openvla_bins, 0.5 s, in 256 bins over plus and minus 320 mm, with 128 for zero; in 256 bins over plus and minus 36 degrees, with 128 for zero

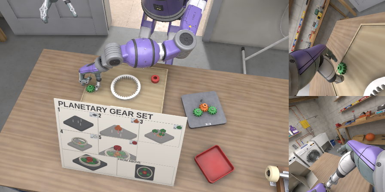R -332 -313 929, 19 98 2, -97 19 -12, 96, tips 15 -12 123, 21 106 124, 4 106 125, -13 107 122. L -241 -46 1045, -17 80 58, 92 35 -20, 34, tips 15 -13 124, 15 -81 126, 6 -44 74, -10 -40 66. Base. Camera 905, 0 -52 -85

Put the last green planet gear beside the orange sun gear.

128 128 128 128 128 128 255 128 128 128 128 128 128 128 128 128 128 128 128 128 130 132 127 129 129 60 128 126 128 128 131 128 128 128 128 128 128 128 128 128 128
